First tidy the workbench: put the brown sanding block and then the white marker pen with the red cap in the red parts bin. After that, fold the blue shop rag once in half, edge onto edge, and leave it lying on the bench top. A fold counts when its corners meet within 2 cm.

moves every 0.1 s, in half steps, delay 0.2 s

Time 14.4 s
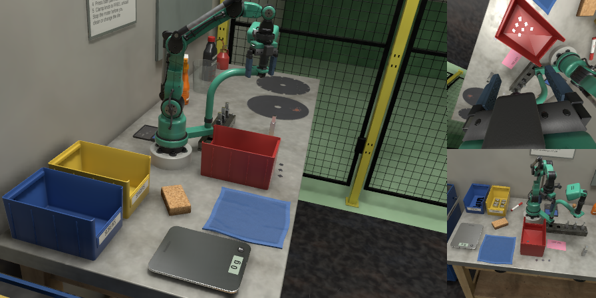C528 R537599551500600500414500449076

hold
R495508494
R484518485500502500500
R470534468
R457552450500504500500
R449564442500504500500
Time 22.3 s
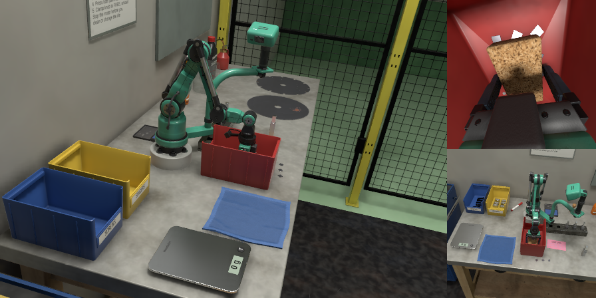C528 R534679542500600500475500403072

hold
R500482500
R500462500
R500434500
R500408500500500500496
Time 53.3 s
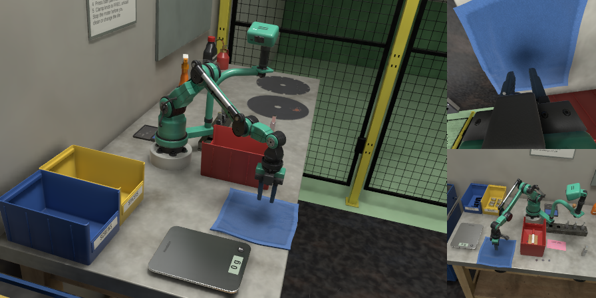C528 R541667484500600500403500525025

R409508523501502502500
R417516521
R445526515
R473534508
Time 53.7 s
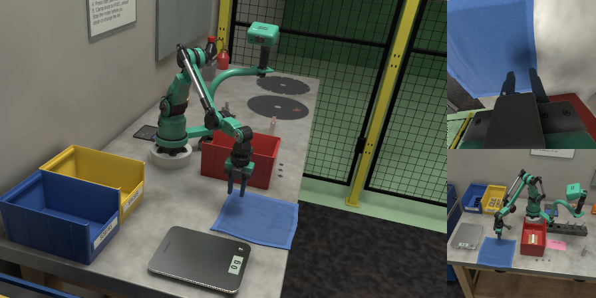C528 R521669489500600500403500526025

R490532502
R497524499
R502514499
hold
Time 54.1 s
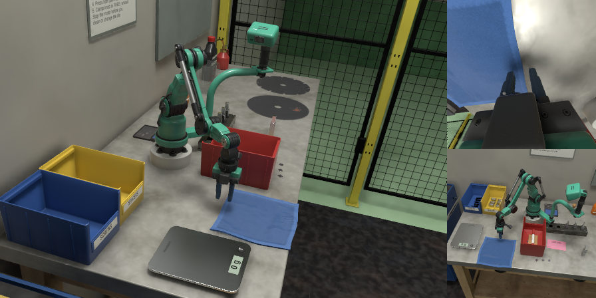C528 R517676490500600500403500526025

R500500500
hold
R500502500
R502512499
R501522497
R501524497
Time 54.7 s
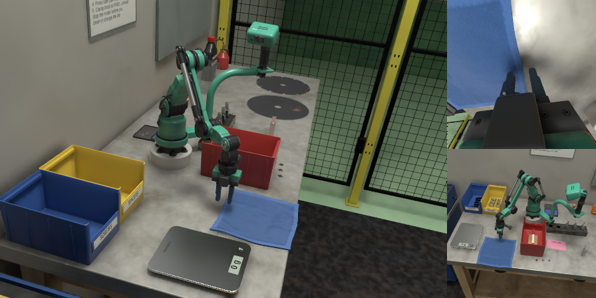C528 R518677490500600500403500526025

R500522500
R500514500
hold
hold
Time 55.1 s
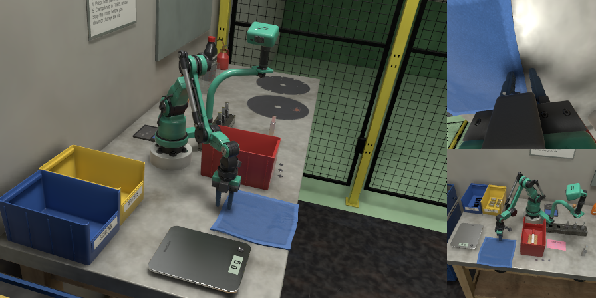C528 R518682490500600500403500526025

hold
R500502500
hold
R500504500
R500504500498500501476
hold
R500502500500500500500
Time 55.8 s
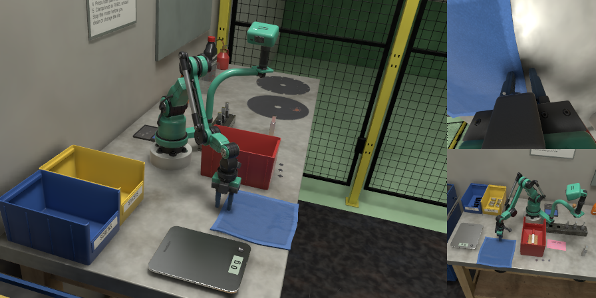C528 R518682490500600500403500526024

hold
hold
hold
hold
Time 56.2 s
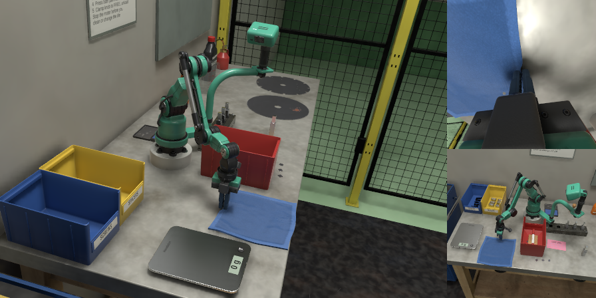C528 R518682490500600500403500526003

hold
R487502506
R476498509
R469498510
R468498508
R482498504503500505500
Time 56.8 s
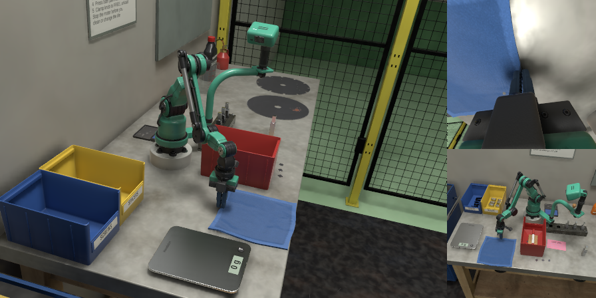C528 R514681491500600500403500526003

R500496500504500509500
R514490496505500515500
R520486495507500523500
R523484493506500528500
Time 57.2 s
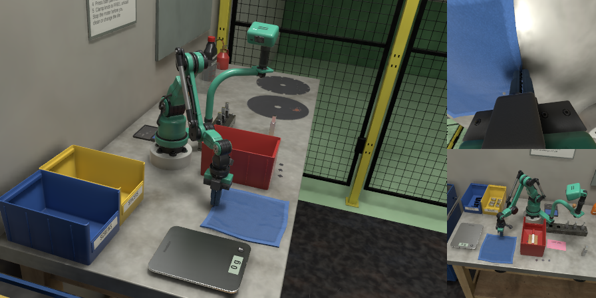C528 R512680492495600502403495526002

R528482494507500530500
R540480490506500528500
R550480488507500523500
R541484490506500517500
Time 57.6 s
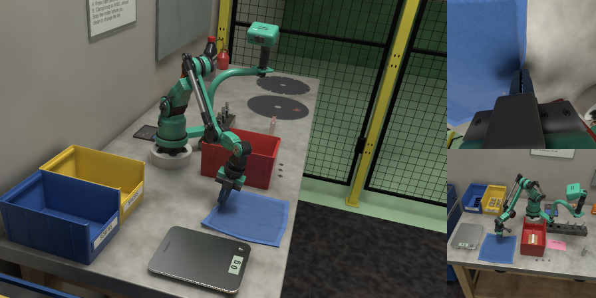C528 R518676490474596507407473525002

R525492493503500512500
R514496496
hold
hold
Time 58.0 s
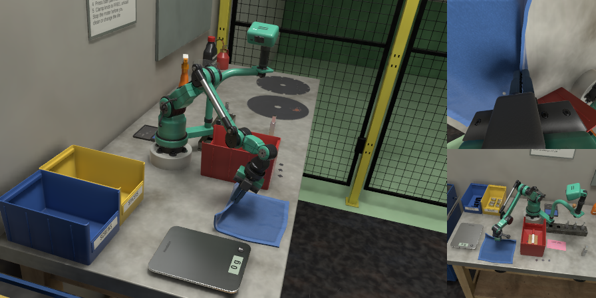C528 R526673488463592511411461523002

hold
hold
R512500497
R528500494
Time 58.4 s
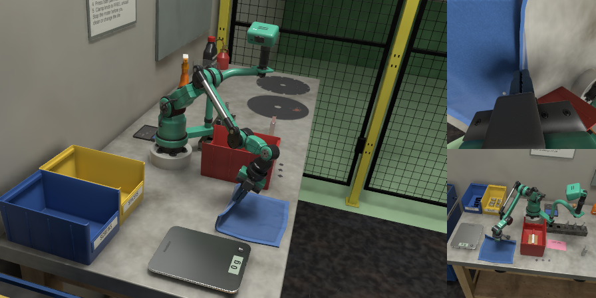C528 R526673488463592511411461524002

R548500489
R563500484498498501500
R570500480
R570502480
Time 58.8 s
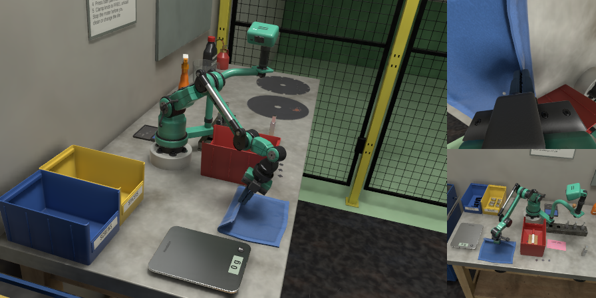C528 R534673486462592511411461523002

R562506482497500495500
R559510486496500486500
R553514486494500478500
R550518488493500475500
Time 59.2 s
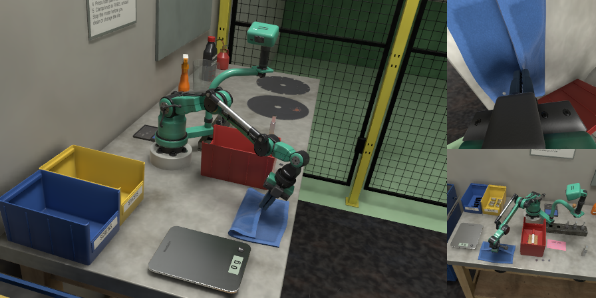C528 R548674482465593509410464524002

R537514489495500480500
R523510493498500486500
hold
R502500499
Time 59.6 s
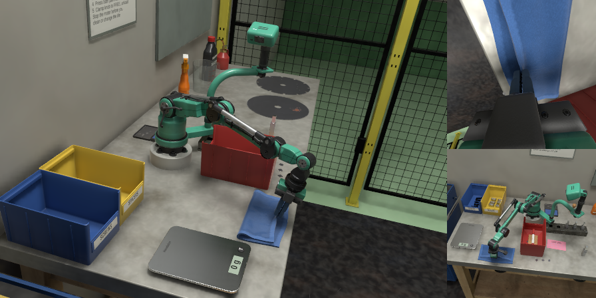C528 R558677479479598505405479525002

hold
hold
R504504498499500498500
R505506497498500496500
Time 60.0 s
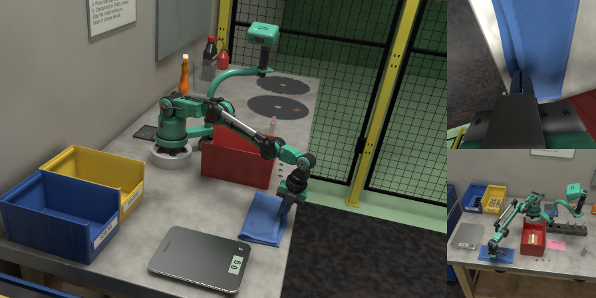C528 R558677479481598505405481525002

R508506498497500495500
R508506498500500496518
R504504498501500497500
hold
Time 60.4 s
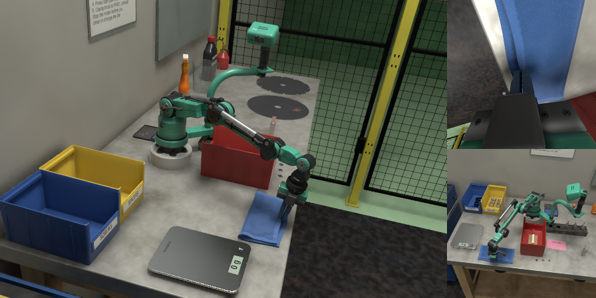C528 R560679479484599504405484525002

hold
hold
hold
hold
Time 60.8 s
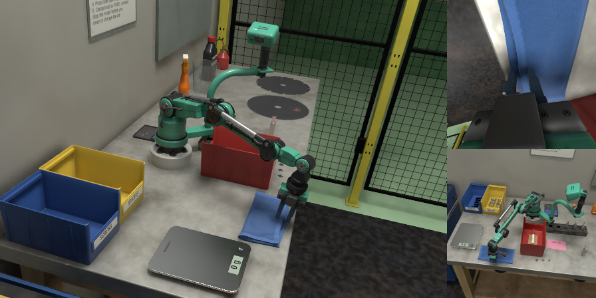C528 R560679479485599504404484525020

hold
R502482499
R506460499499500498523
R508432498497502493500
R508408498497502488540
R504396498497500484540
